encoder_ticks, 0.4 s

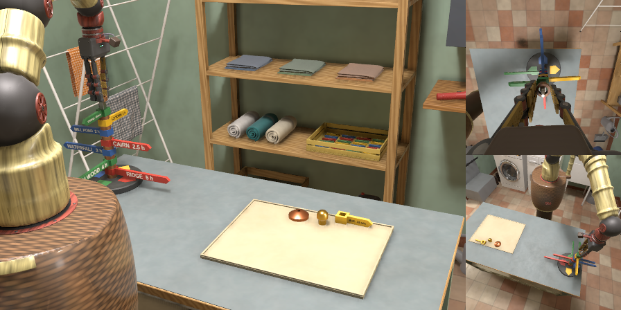R joints -12 48 16 50 0 66 -63, 798 167 1131, -1 0 -100, 97 -26 0, 32. Torso joints 402. Base. Camera -784 -541 1619, 90 17 -39, 17 -99 -4
1909,2590,2231,2622,2049,2796,1332,32,402,0,0,2048

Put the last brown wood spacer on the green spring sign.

1909,2600,2237,2623,2049,2779,1332,30,402,0,0,2048
